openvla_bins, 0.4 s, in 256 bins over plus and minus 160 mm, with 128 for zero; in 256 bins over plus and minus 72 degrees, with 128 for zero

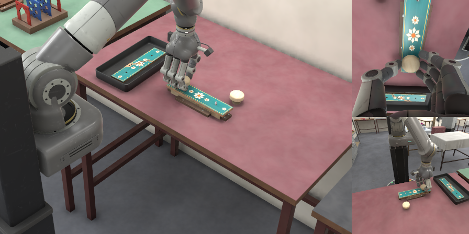R 24 -129 1940, -3 78 63, -61 48 -63, 43, tips 0 -33 177, 30 29 178, 0 33 179, -30 28 178. Base. Camera 1988, 3 -78 -63

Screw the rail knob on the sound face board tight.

129 127 130 129 132 132 44 128 139 125 128 119 127 128 117 126 128 121 127 128 128 128
